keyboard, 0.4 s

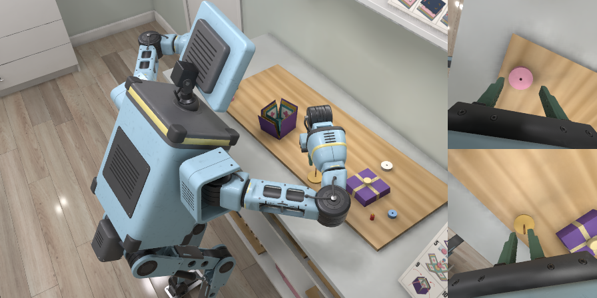R 221 1167 1106, 0 100 2, 100 0 7, 22. L -79 1207 1594, 1 100 1, 73 -2 68, 70. Base. Camera 1267, -6 70 71, 100 8 0

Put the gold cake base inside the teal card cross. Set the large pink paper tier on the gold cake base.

R> d1 f2 s2
